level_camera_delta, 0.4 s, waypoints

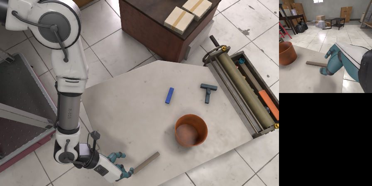R -45 875 89, 51 80 31, 52 0 -85, 26, tips 15 19 124, 16 75 125, 6 43 74, -10 40 67. Camera 969, 0 92 38, 100 0 0

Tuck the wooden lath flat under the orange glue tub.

R520549469499491501500t500500500m500500500r500500500
